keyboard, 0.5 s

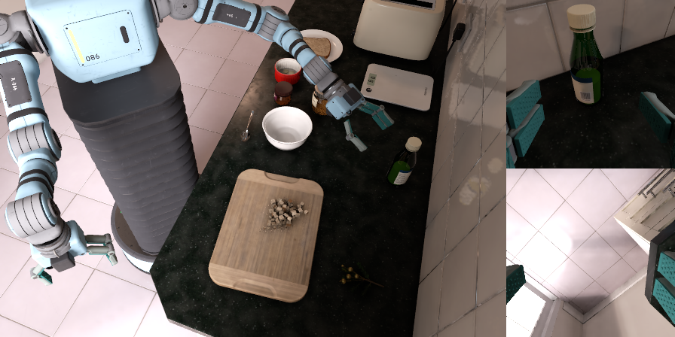R -363 799 317, 0 100 0, 91 0 42, 120. L 322 799 685, 66 43 -62, -71 6 -71, 96. Camera 915, 0 81 59, 100 0 0

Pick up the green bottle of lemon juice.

L> d4 f5 s1 k1 q2 j3
